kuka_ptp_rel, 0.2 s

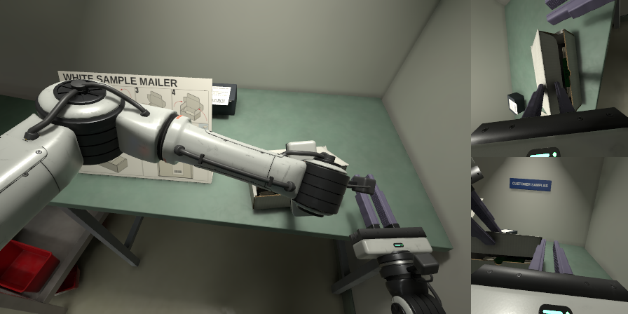R joints -32 15 2 114 15 13 0, 457 -288 137, 99 7 8, 7 -100 -2, 20. L joints 82 -6 -103 95 40 -84 23, 478 -123 137, 65 -9 -75, -76 -10 -64, 30. Torso joints 397. Base. Head 2 50. Camera 146 3 582, 64 2 -76, 3 -100 0

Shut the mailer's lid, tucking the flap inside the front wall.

L: PTP_REL {A1 -1.27, A2 -1.59, A3 -3.44, A4 0.65, A5 -5.24, A6 -1.73, A7 3.77}
L: GRIP(27.7)
